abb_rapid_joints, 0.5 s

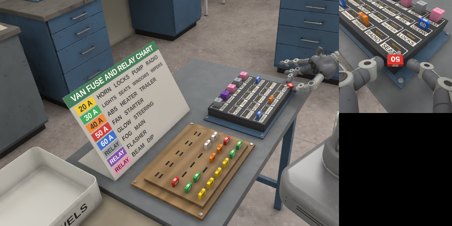R joints 62 66 4 65 9 111 -86, 522 -385 29, 42 78 -47, 89 -46 3, 40, tips 0 -33 176, 30 124 158, 0 31 178, -30 125 157. Torso joints 725. Camera -207 689 799, 69 -43 -58, -58 -81 -9
MoveAbsJ [62.4,66.1,4.4,64.8,9.2,111.0,-86.3], vmax, fine, tool0;
g_MoveTo 40.3;
Set_thumb [0.0,-33.1,176.1];
Set_index [30.3,124.0,157.7];
Set_middle [0.0,30.5,177.9];
Set_ring [-30.3,124.8,156.7];
Set_torso [725.4];

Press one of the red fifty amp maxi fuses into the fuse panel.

MoveAbsJ [62.4,66.1,4.4,64.8,9.2,111.0,-86.2], vmax, fine, tool0;
g_MoveTo 23.2;
Set_thumb [0.0,-24.2,175.1];
Set_index [30.3,124.0,156.7];
Set_middle [0.0,21.3,176.9];
Set_ring [-30.3,123.8,157.7];
